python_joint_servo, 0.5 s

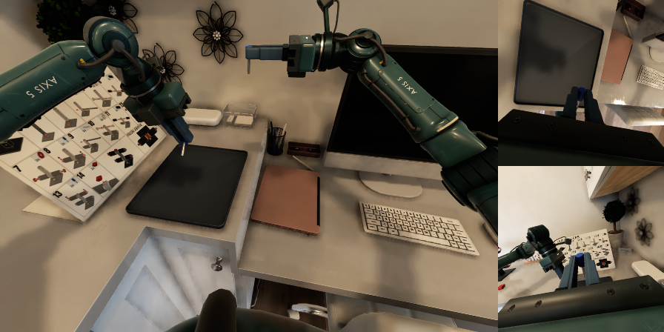R joints 73 38 -48 81 -51 49 -49, 588 -75 350, 27 96 -3, 96 -27 -1, 14. L joints 89 32 -69 90 -90 90 40, 530 90 192, 18 -30 -93, -32 -92 23, 14. Torso joints 418. Base. Head -7 40. Camera 114 -10 441, 76 -9 -64, -12 -99 0
right.servo_j([1.282, 0.657, -0.832, 1.415, -0.884, 0.861, -0.855])
right.gripper.move(0.014)
left.servo_j([1.557, 0.564, -1.207, 1.564, -1.575, 1.564, 0.693])
left.gripper.move(0.014)
torso.move(0.418)
base.move(0.000, 0.000, 0.000)
head.move(-0.120, 0.699)

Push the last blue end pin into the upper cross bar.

right.gripper.move(0.000)
left.servo_j([1.545, 0.711, -0.946, 1.459, -1.462, 1.330, 0.052])
left.gripper.move(0.000)
